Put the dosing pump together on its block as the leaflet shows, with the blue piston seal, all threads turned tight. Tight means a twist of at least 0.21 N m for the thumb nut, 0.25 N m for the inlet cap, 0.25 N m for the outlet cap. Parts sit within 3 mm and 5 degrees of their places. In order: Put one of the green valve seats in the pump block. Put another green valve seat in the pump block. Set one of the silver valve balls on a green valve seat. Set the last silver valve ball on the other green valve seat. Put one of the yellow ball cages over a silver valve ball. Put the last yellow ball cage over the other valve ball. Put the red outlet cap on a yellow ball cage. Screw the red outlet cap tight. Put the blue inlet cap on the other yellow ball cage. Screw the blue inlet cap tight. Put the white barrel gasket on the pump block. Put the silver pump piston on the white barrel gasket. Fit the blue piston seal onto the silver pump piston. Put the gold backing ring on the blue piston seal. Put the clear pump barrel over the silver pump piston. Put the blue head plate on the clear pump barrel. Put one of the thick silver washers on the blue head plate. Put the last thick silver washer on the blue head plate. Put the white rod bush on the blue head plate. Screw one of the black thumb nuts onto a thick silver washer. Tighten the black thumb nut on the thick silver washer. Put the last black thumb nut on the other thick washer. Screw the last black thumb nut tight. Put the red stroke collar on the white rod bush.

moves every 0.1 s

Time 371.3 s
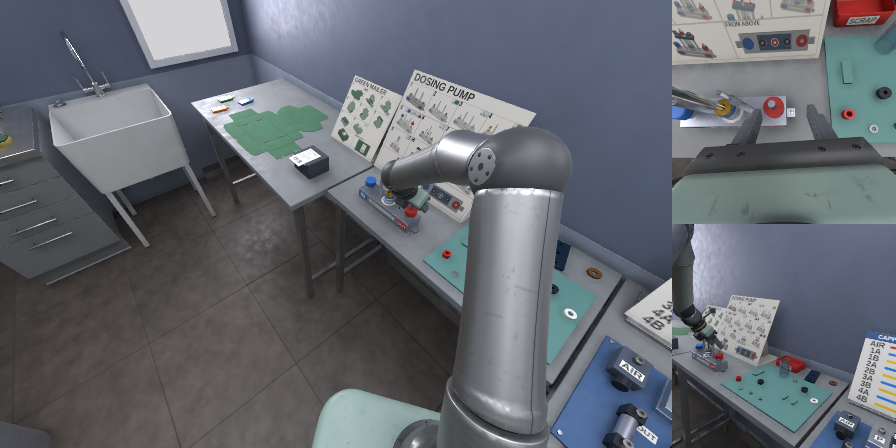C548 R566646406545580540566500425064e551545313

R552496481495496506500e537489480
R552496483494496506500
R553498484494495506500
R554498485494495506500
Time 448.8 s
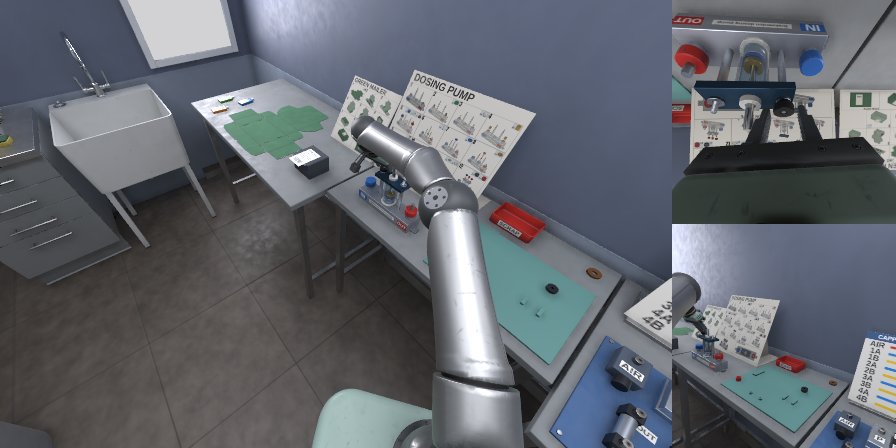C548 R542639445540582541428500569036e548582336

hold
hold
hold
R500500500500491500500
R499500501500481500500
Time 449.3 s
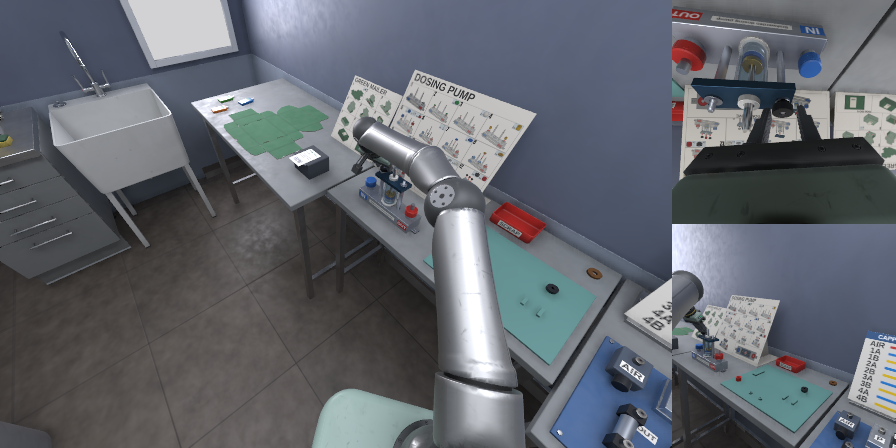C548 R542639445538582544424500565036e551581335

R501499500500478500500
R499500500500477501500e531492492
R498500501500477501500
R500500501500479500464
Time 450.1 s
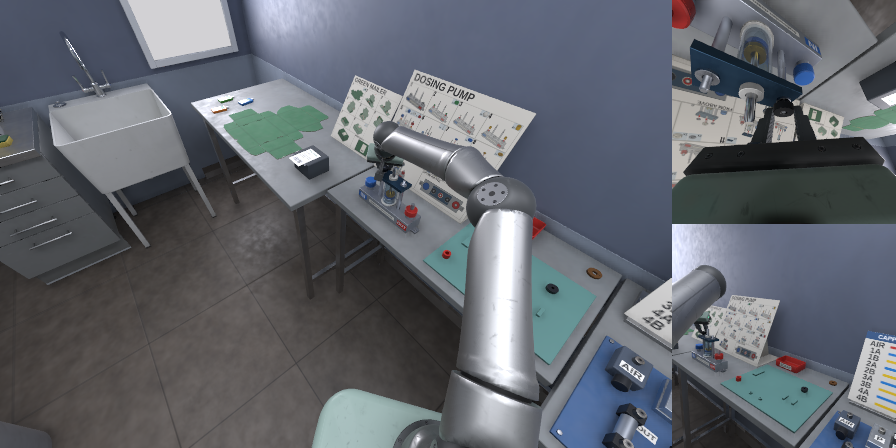C548 R541639446514582556403500524028e567576330

R501500500500514500500
R501500500500526501500
R501500499500531500500
R501500499500532500500
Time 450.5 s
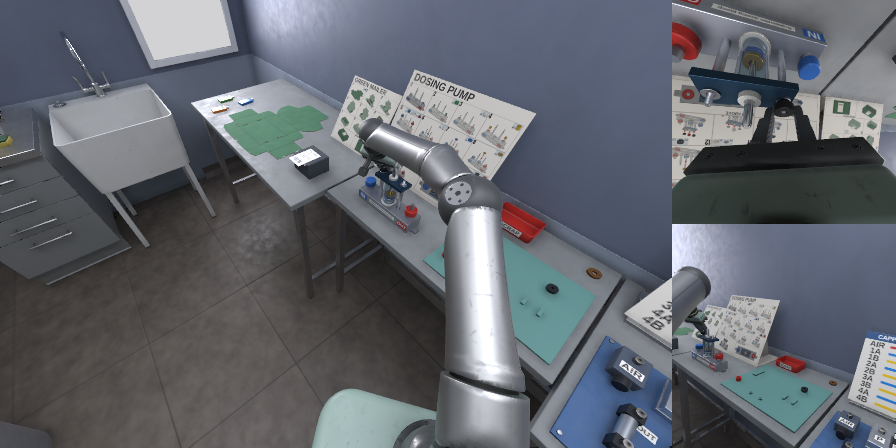C548 R542639445534582546419500558028e555578333

R502500499500530500500
R501500500500528500500
R501500499501521500500
R500500499501511500500
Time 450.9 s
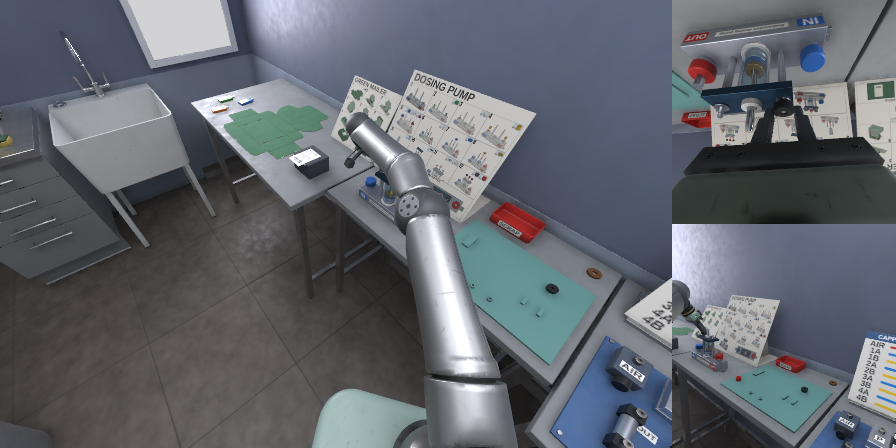C548 R542639445547582533441501581029e539589338

hold
hold
R500500500500502500510
R500500500500502500508
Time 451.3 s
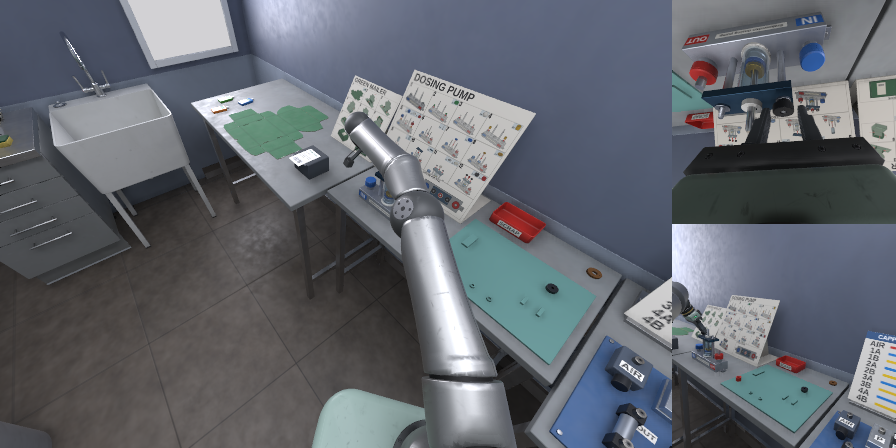C548 R542639445547582532444500583038e537591339

R500500499500501500500
hold
hold
hold
hold
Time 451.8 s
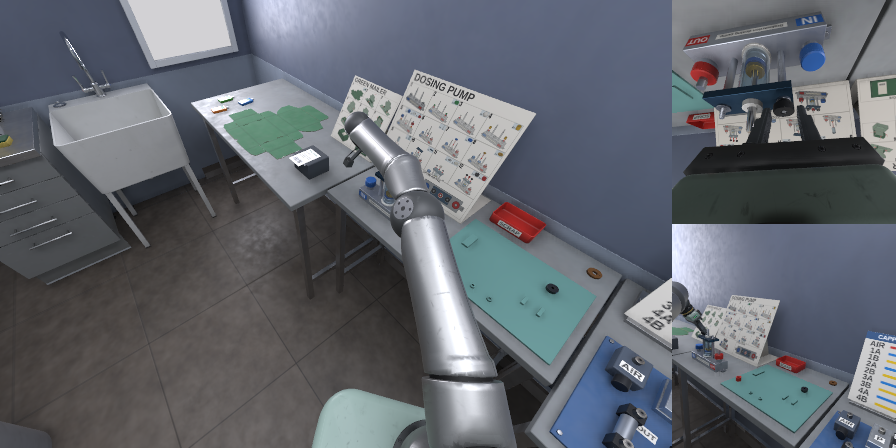C548 R542639445548582532444500583036e537591339

hold
R500494500
R500486500
R503474497
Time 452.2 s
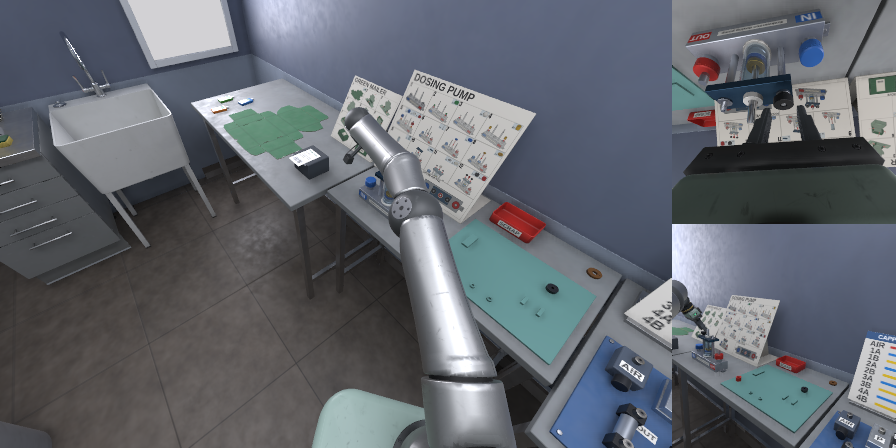C548 R542636445547582532444500583036e536590338

R509466493
R520468484500501501500e534465489
R529477475499501502500
R538486469498502503500
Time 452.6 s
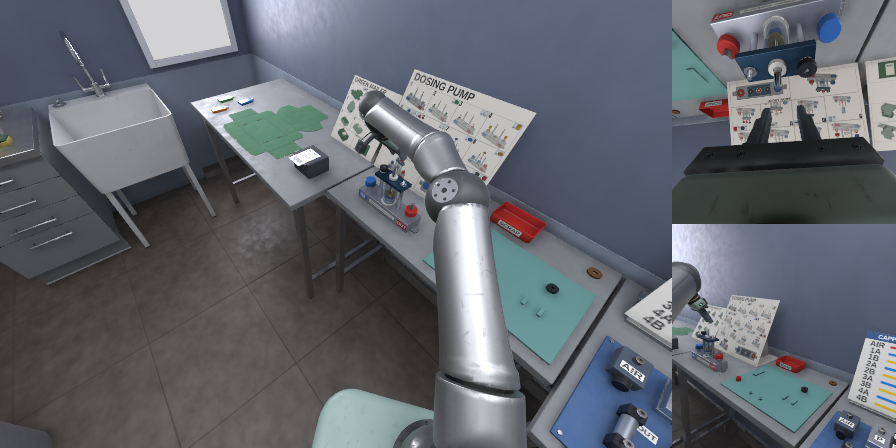C548 R552622436547583531445500584036e549575333

R540495465498502503508
R541502465497503503500
R542506465497503504500e542477473
R541509465497503505500e541482473
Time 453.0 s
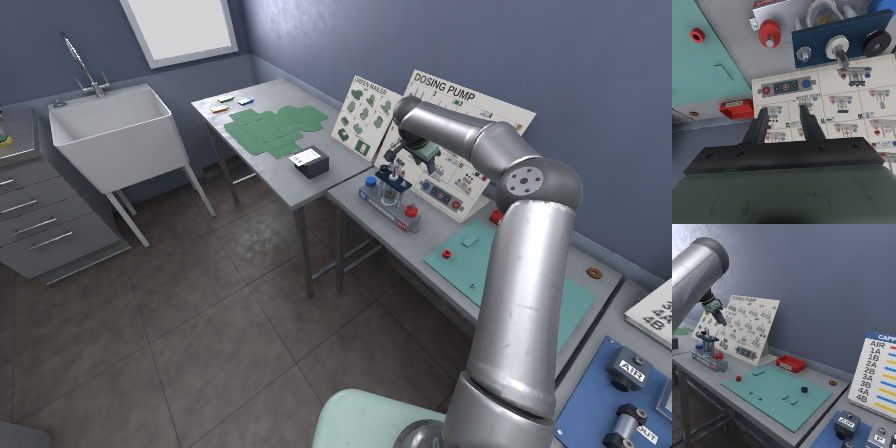C548 R571623421543586526448500586044e569561321

R542510465497503505500e536485473
R540512466497503505500e532488473
R540513466497504505500e530490474
R540514466497504505500e528492474
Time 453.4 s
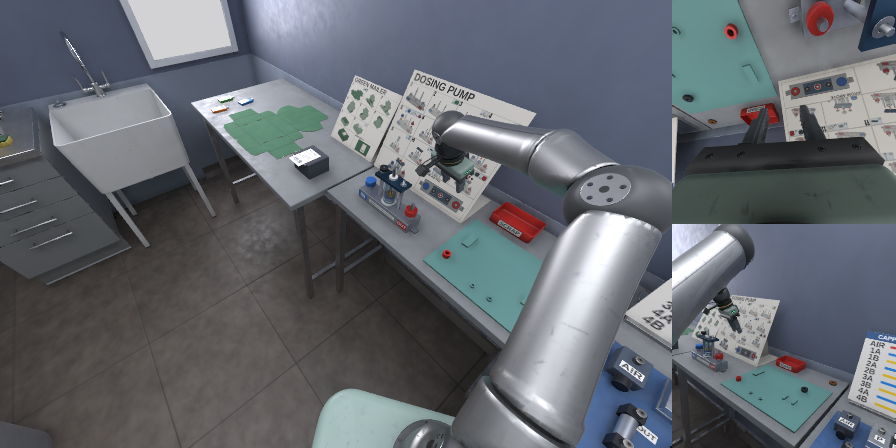C548 R589629405538590520453500588044e584555309

R540515467497503505500e527495474
R540517467497503505500e526498475
R540517467497504505500e525499475
R539517467497504505500
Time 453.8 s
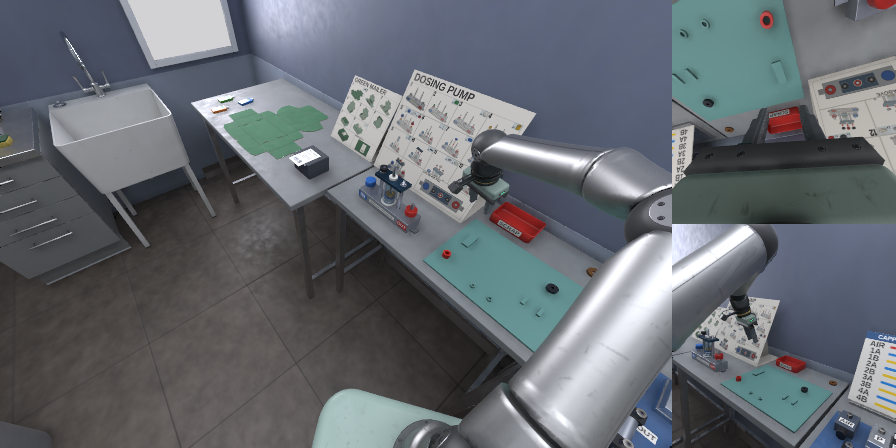C548 R607636390532594515458500591044e596553297

R539518467497504505500
R539519467498504506500
R539520467498503505500
R539521468498503505500e523510477
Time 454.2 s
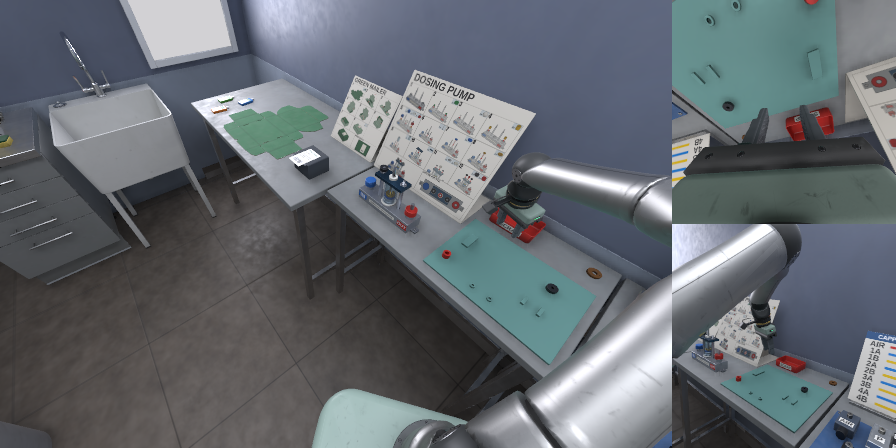C548 R624645375525596510463500593044e605555287

R538521468498503505500e523513478
R538521468498503505500e521513478
R537522468498503504500e519513480
R537524469498503504500e518515481
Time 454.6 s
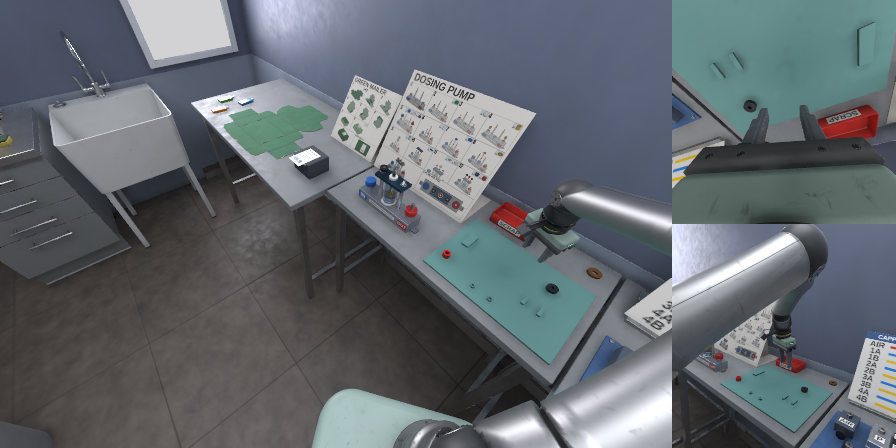C548 R641655361518598506467500595044e615560277

R537525469499503504500e518517481
R535526471499502503500e517518483
R531527474499502502500
R521526482
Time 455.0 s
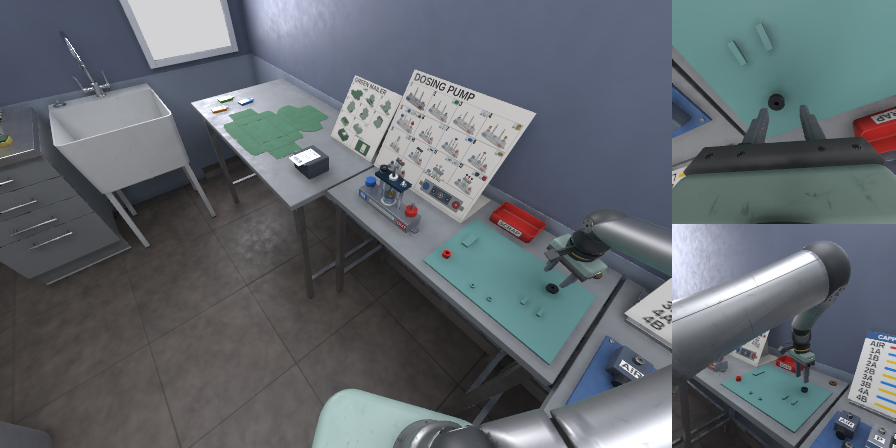C548 R655667349514599504471500596044e622568269

R511521490
R505512496500500500500
R502505499
hold
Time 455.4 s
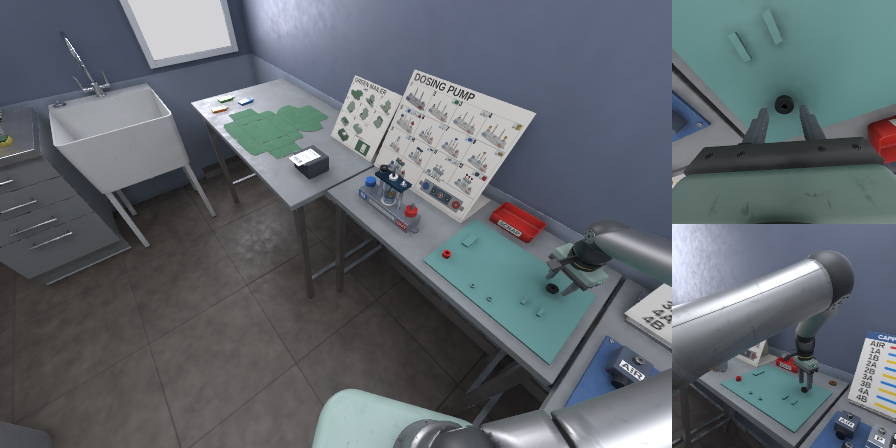C548 R657671347513599504471500596044e624571268

hold
hold
R500505500
R499511500
R499512500
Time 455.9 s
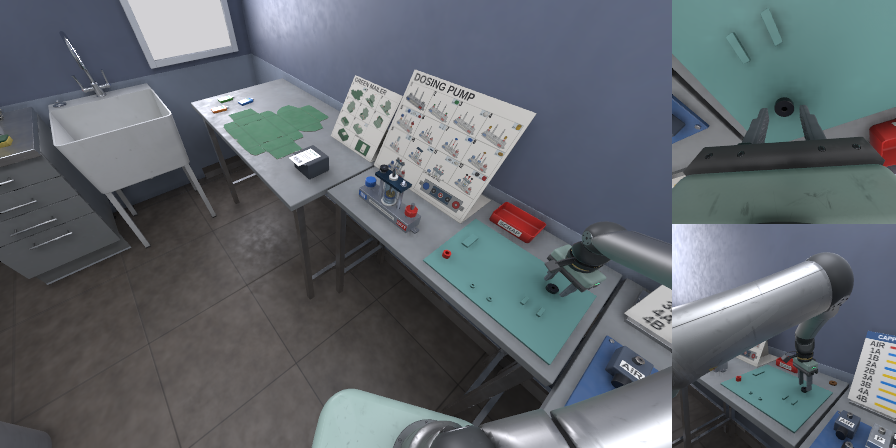C548 R657673347514599504471500596044e625572269

R500509500
R500506500
R500503500
R500501500
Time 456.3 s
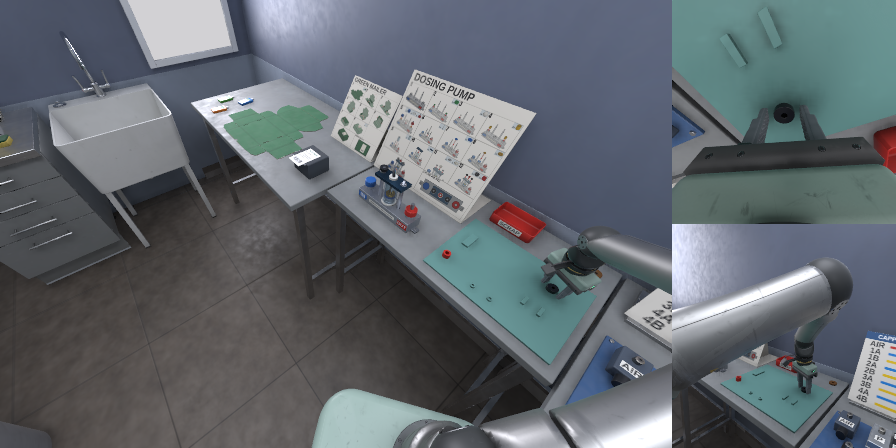C548 R657677347513599504471500596044e625574270

R501500500500500500480
hold
R500500500
hold
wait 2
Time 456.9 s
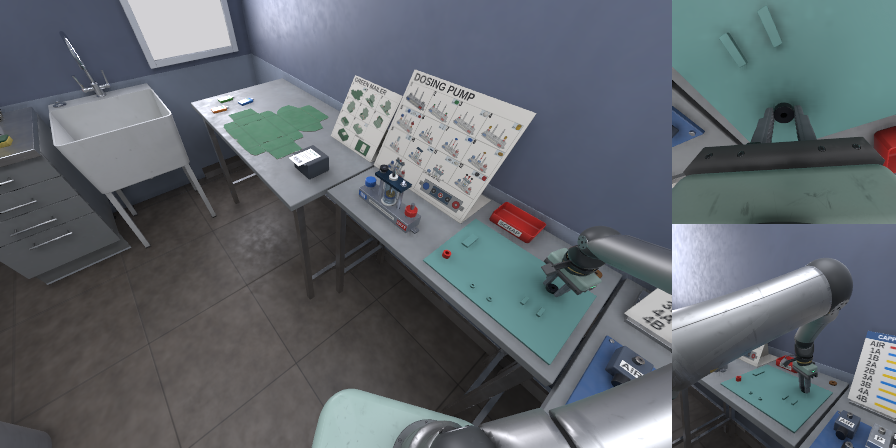C548 R657677347513599504471500596028e625574270

R500493500
R498485501
R489478508500498500500e495489500
R478474517500496500500e493488505
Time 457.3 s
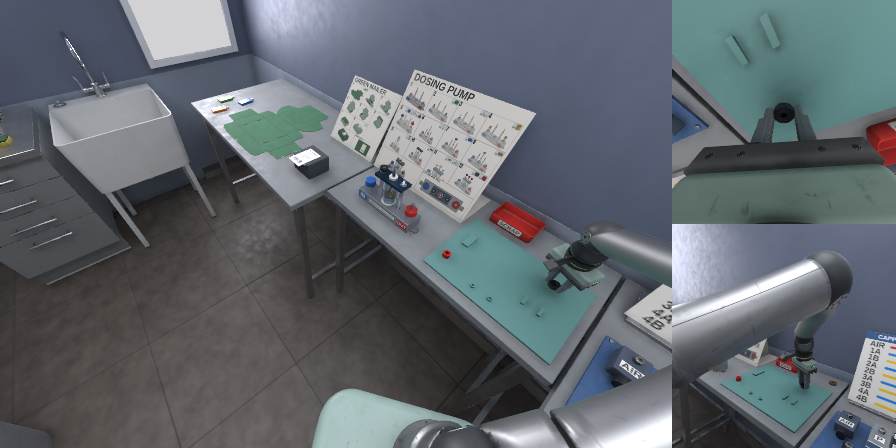C548 R655671348513599505470500595028e624571269

R468472525500494500500
R462474529500491500500
R460476531500489500500
R459478532499489501500
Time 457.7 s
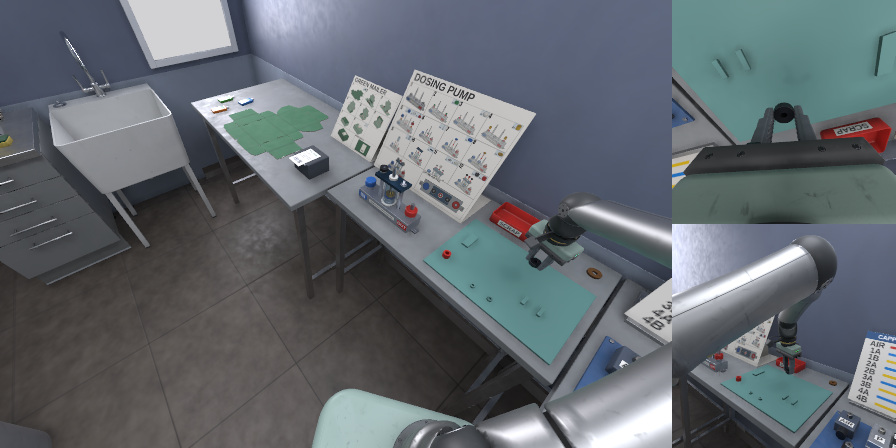C548 R642660359513599506460500591028e618565275

R458479533500489501500e488495520
R458481532500488500500e489497520
R458481531500487500500e488498521
R458481533500487500500e486499523
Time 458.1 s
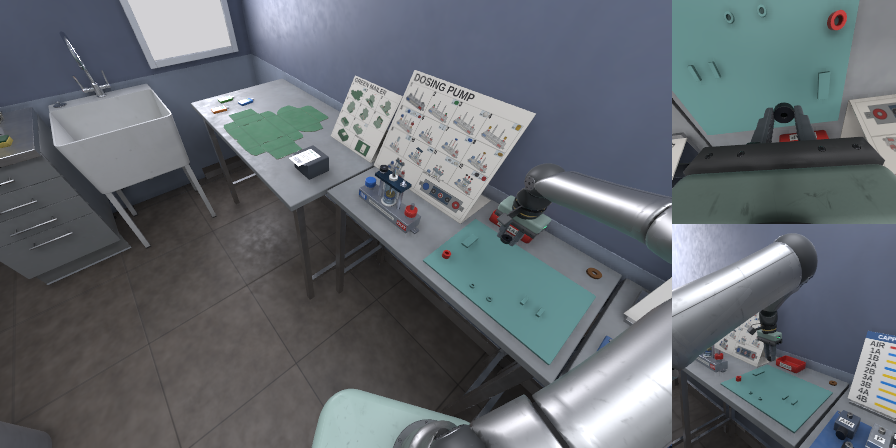C548 R621650375511599508441500581028e613563285

R458482533500487500500e485500524
R458482532500486500500e484501525
R457483533500486500500e483503526
R457484533500487500500e482505527
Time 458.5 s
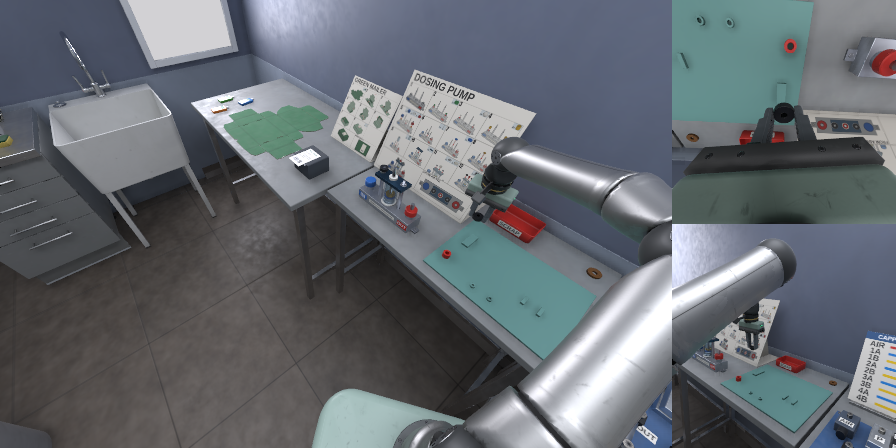C548 R602642390509599510426500567028e605563297

R457484533500487500500
R457484533501487500500
R457485533501488500500
R457487533500489500500
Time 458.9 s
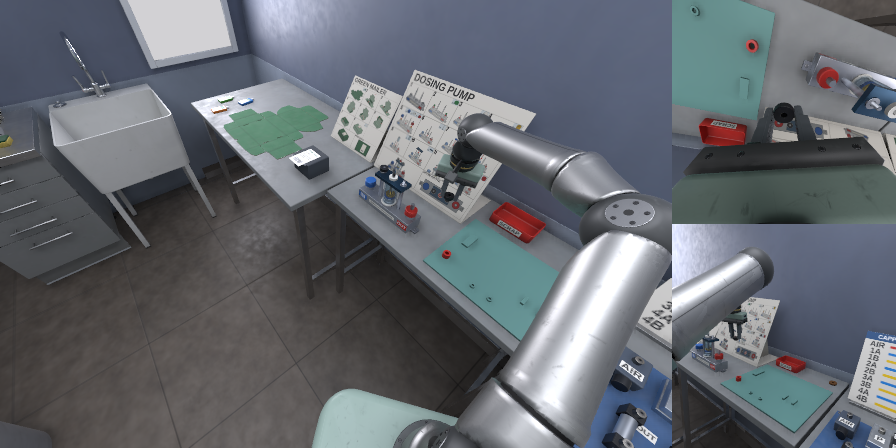C548 R582635405507599512414500551028e595566310

R457488534500489500500
R457489533500490500500e466516531
R458492531500491500500e464519530
R462497529501493500500
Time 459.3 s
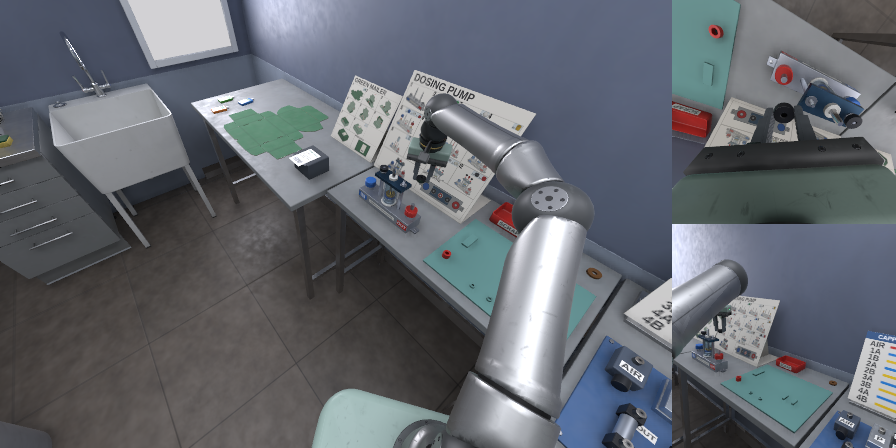C548 R563630420505599512407500537028e579573324

R473505521501496500500
R486511511
R495509505
hold
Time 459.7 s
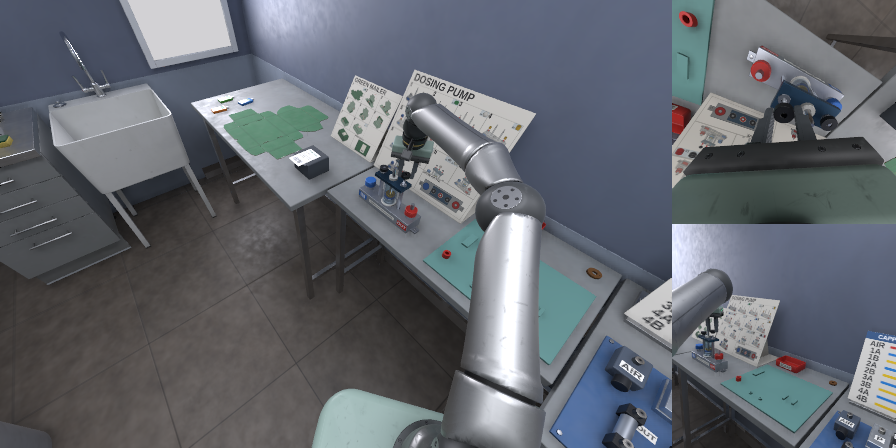C548 R555633426504599513406500533028e571578330

R500501500
hold
hold
hold
R500502500
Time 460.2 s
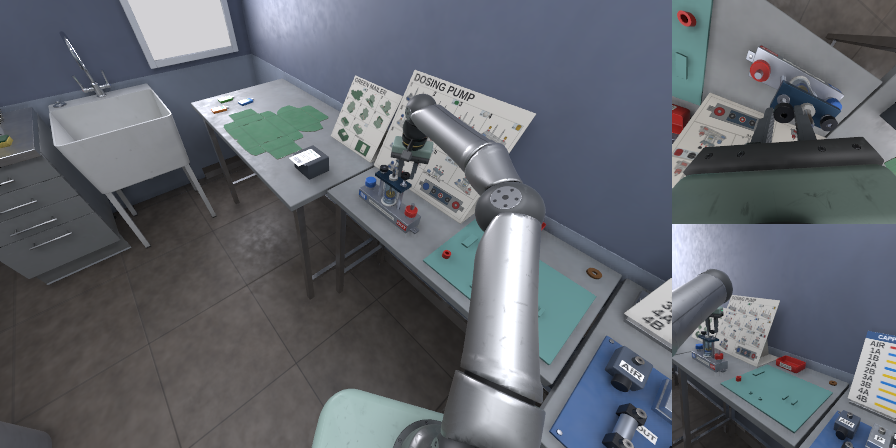C548 R555634426504599513406500533028e571578330

R500504500
R500505500
R500505500
R500504499
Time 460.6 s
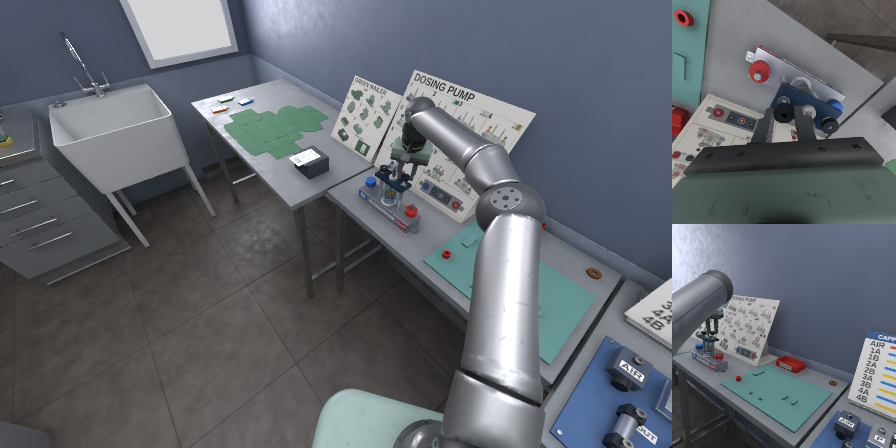C548 R555636426504599513406500533028e571579330

R500503499
R500502500
hold
hold
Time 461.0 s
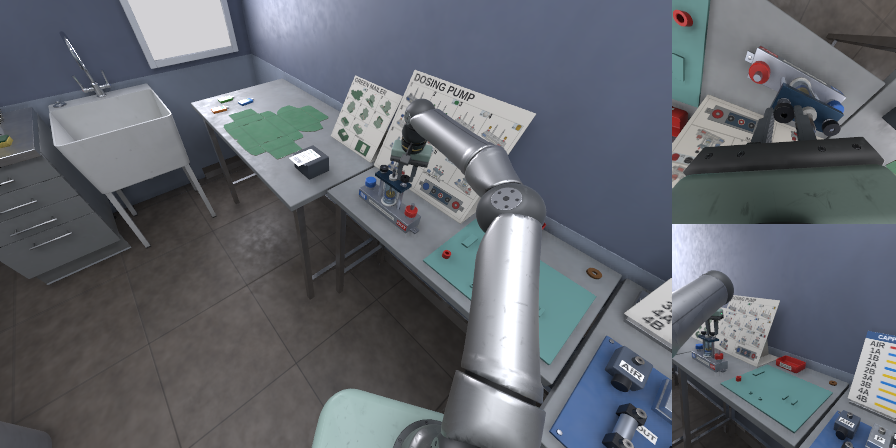C548 R555637426504599513406500533028e572579330

hold
R500502500
R500505500
R500505500
R500503500
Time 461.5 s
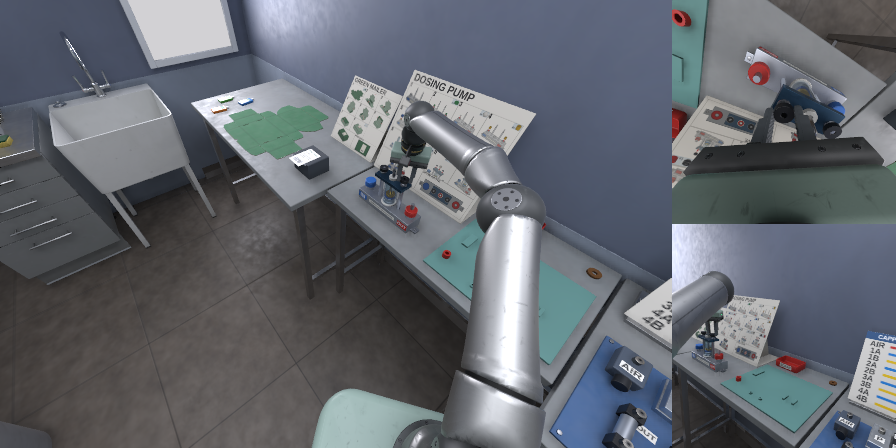C548 R555638426504599513406500533028e572579330

R500502500
hold
hold
R500500500500500500510
R500500500500500500508
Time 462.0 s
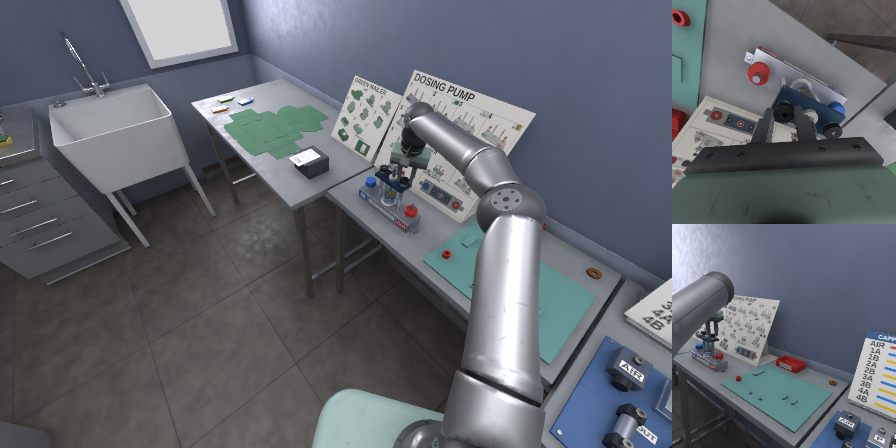C548 R555639426505599513406500533028e572579330

hold
hold
hold
hold
R500500500498496500500
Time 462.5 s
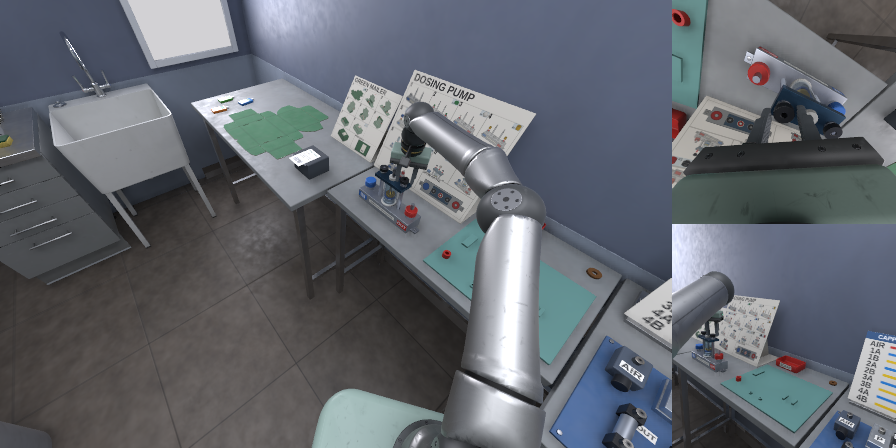C548 R555639426504599513405500533036e572579330

R500500500497492501500
R500501500494485502500
R500500499492480501500
R499501500493481501500
